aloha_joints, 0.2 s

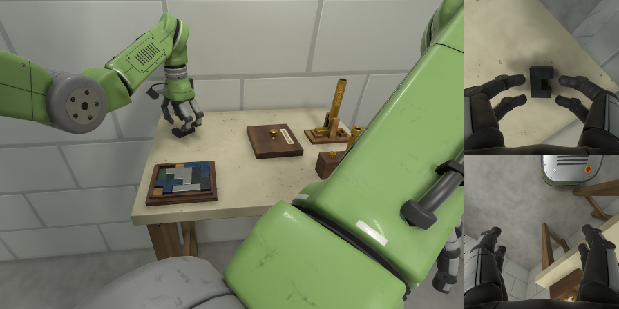R joints 7 -39 77 79 108 162 11, 393 -236 106, 0 0 -100, 0 100 0, 126, tips 18 -74 147, 18 74 147, -18 74 147, -18 -74 147. L joints 16 2 40 65 129 137 18, 512 319 24, 0 0 -100, 9 100 0, 46, tips 18 31 130, 18 -31 130, -18 -31 131, -18 31 131. Torso joints 683. Base. Camera 112 -220 383, 62 53 -58, 65 -76 0
[0.277, 0.039, 0.690, 1.142, 2.247, 2.385, 0.310, 0.37, 0.018, 0.031, 0.130, 0.018, -0.031, 0.130, -0.018, -0.031, 0.131, -0.018, 0.031, 0.131, 0.124, -0.682, 1.352, 1.379, 1.885, 2.819, 0.191, 1.00, 0.018, -0.074, 0.147, 0.018, 0.074, 0.147, -0.018, 0.074, 0.147, -0.018, -0.074, 0.147, 0.683, 0.000, 0.000, 0.000]

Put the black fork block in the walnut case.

[0.274, 0.045, 0.650, 1.149, 2.280, 2.337, 0.350, 0.37, 0.018, 0.031, 0.130, 0.018, -0.031, 0.130, -0.018, -0.031, 0.131, -0.018, 0.031, 0.131, 0.124, -0.682, 1.352, 1.380, 1.885, 2.819, 0.191, 1.00, 0.018, -0.074, 0.147, 0.018, 0.074, 0.147, -0.018, 0.074, 0.147, -0.018, -0.074, 0.147, 0.683, 0.000, 0.000, 0.000]
